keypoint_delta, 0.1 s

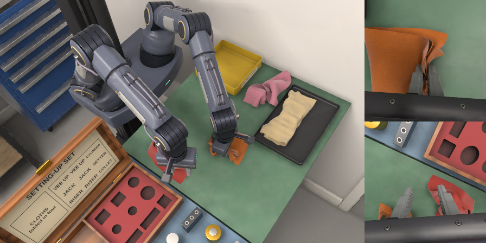R -102 929 434, 0 100 0, -99 0 15, 42. L 48 1074 576, 4 100 6, -47 7 -88, 7. Camera 1091, -9 83 55, 99 10 0

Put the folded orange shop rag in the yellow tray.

R500500500 L501488503497500496502500504
